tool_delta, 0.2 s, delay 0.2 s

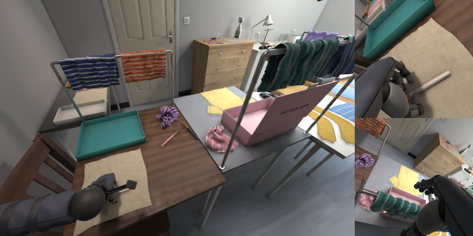R 325 -19 354, 0 100 0, -16 0 99, 96, tips 15 -12 123, 21 106 124, 4 106 125, -13 107 122, -28 104 102. L -245 575 234, 0 100 1, 38 1 -92, 11, tips 18 -29 106, 18 -65 108, 6 -44 73, -10 -40 64, -22 -40 57. Base. Head -9 40. Camera 1370, 0 64 77, 100 0 0

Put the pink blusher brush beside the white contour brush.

L500500480500500500500t500500500i500500500m500500500r500500502l500500502 B500500500
